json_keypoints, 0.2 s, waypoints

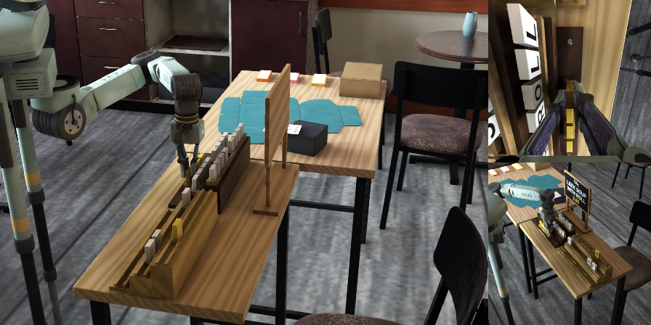R 572 -110 64, 0 0 -100, -91 41 0, 11. Base. Camera 438 -1716 852, 16 89 -43, 98 -18 0
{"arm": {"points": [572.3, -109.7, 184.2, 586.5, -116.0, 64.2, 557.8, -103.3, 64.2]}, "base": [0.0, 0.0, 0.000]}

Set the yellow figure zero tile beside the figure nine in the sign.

{"arm": {"points": [572.3, -109.5, 177.9, 585.3, -115.5, 57.9, 559.0, -103.9, 57.9]}}
